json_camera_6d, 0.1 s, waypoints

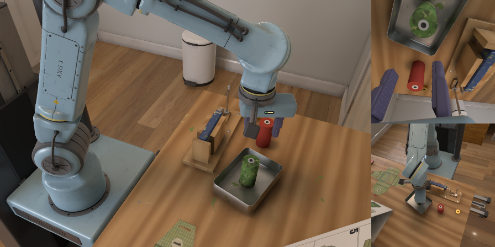R 136 15 680, 0 74 67, -100 -1 1, 48. Camera 1419, -1 -74 -67
{"arm": {"position": [0.136, 0.015, 0.680], "rotation": [-0.015, 0.672, -0.741, -1.000, -0.008, 0.014], "gripper": 0.048}}

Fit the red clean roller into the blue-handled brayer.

{"arm": {"position": [0.159, -0.030, 0.736], "rotation": [-0.318, 0.637, -0.703, -0.948, -0.210, 0.239], "gripper": 0.048}}
